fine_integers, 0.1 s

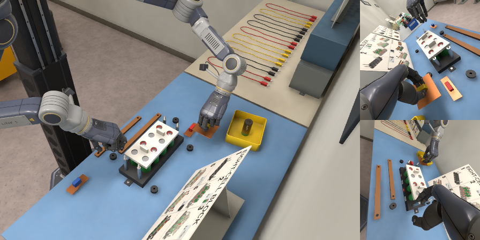R 357 -142 136, 0 -1 -100, 67 75 -1, 38, tips 15 20 124, 24 72 125, 6 73 125, -10 40 66, -21 39 59. L 546 162 92, 0 0 -100, 2 100 0, 9, tips 15 -35 124, 23 -59 125, 6 -58 125, -10 -43 56, -22 -42 51. Base. Camera 829 -519 889, -34 59 -73, 83 55 5
35689,-14180,13558,11193,29297,-218,3787,1497,1964,12413,2382,7242,12515,598,7260,12501,-991,3998,6567,-2144,3889,5918,54564,16204,9152,294,31379,75,865,1504,-3463,12441,2308,-5862,12499,565,-5794,12526,-1006,-4317,5584,-2187,-4165,5137,0,0,0

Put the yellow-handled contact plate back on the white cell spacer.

33610,-18301,13028,7289,30579,-172,4044,1492,1928,12442,2382,7496,12546,598,7393,12552,-993,4005,6693,-2050,3886,5967,52243,12748,13104,289,31410,30,0,1618,-5549,11713,2167,-4923,12162,541,-4749,12023,-1019,-4346,5559,-2148,-4163,5139,-18,-2,-3
